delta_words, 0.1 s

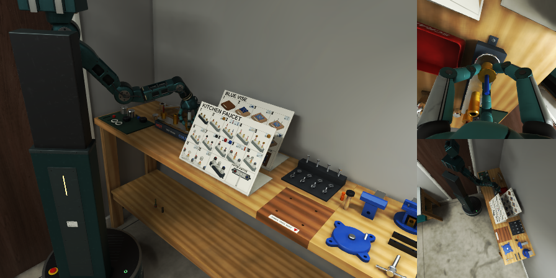R -71 698 1541, 0 100 0, -80 0 -60, 27, tips 0 -20 151, 19 11 151, -20 12 151. Base. Camera 791, 2 45 89, 100 -5 0

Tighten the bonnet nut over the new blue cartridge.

R left 1 up 2 away 1 cw 1 close 26t500504498i494497498m505497498 B500500500
